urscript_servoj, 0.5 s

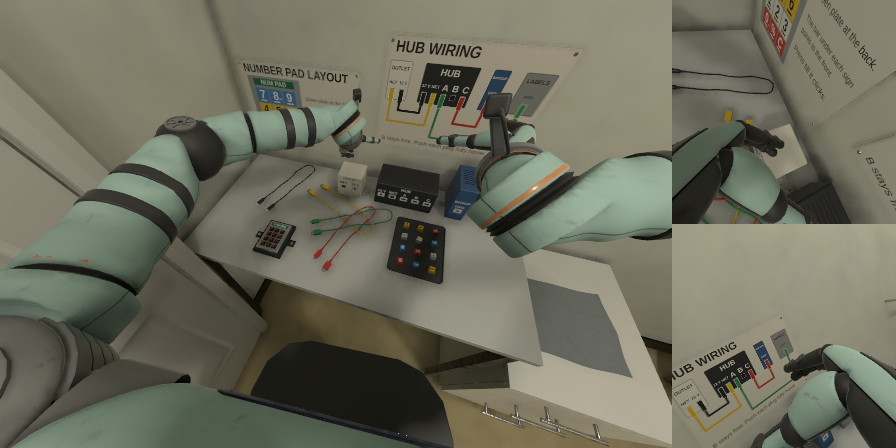R joints 94 61 -72 143 85 -143 -126, 461 -128 421, 83 43 -36, 48 -88 5, 81, tips 13 -10 103, 18 89 104, 3 90 105. L joints 88 33 -81 67 -139 67 -31, 689 51 225, 59 -62 -51, -23 -74 63, 81, tips 13 10 103, 18 -89 104, 3 -89 105. Torso joints 295. Base. Head 11 49. Camera 108 14 616, 59 13 -80, 19 -98 -2
servoj([1.6474, 1.0622, -1.2635, 2.5019, 1.4886, -2.4926, -2.2069]) # right
rq_move(0) # right
set_thumb([0.013, -0.010, 0.103]) # right
set_index([0.018, 0.089, 0.104]) # right
set_middle([0.003, 0.090, 0.105]) # right
servoj([1.5272, 0.5752, -1.4109, 1.1734, -2.4187, 1.1698, -0.5448]) # left
rq_move(0) # left
set_thumb([0.013, 0.010, 0.103]) # left
set_index([0.018, -0.089, 0.104]) # left
set_middle([0.003, -0.089, 0.105]) # left
set_torso([0.295])
set_base([0.000, 0.000, 0.0000])
set_head([0.1924, 0.8508])

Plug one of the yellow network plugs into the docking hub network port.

servoj([1.6510, 1.0517, -1.2664, 2.4929, 1.4921, -2.4967, -2.2049]) # right
servoj([1.5238, 0.5779, -1.4086, 1.1698, -2.4141, 1.1644, -0.5500]) # left
set_base([0.055, 0.047, 0.1321])
